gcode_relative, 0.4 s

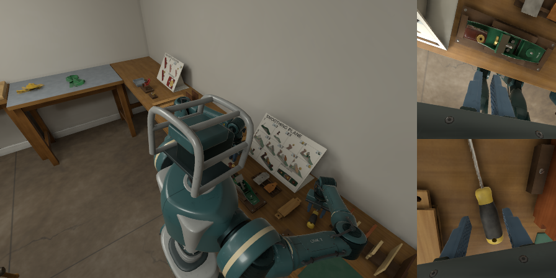R 571 -194 904, 3 -11 -99, 28 -95 11, 48. L 349 201 1080, 1 0 -100, 12 -99 0, 14. Base. Camera -167 -328 1826, 43 63 -65, 83 -56 0

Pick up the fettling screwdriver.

T1 G91 G1 X4.9 Y-4.7 Z-30.2 A0.4 B-0.5 C0.3 S41.7
